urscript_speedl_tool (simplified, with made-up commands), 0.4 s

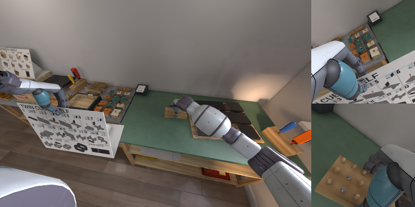R 168 671 574, 0 100 1, 9 -1 100, 84, tips 22 3 154, 30 107 155, 6 108 154. L -423 347 301, 0 98 -19, -7 -19 -98, 0, tips 18 -53 151, 32 -69 154, 4 -71 155. Base. Camera 754, 0 71 71, 100 0 0

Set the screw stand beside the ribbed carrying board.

right: speedl(in_tool([-0.049, -0.151, 0.044, 0.00, 0.01, -0.08]), a=5)
right: rq_move(106)
right: set_thumb([0.000, 0.000, 0.000])
right: set_index([0.000, 0.000, 0.000])
right: set_middle([0.000, 0.000, 0.000])
left: speedl(in_tool([0.000, 0.000, 0.000, 0.00, 0.00, 0.00]), a=5)
left: rq_move(255)
left: set_thumb([0.003, -0.002, 0.000])
left: set_index([-0.002, 0.003, -0.001])
left: set_middle([0.000, 0.000, 0.002])
set_base([0.000, 0.000, 0.000])
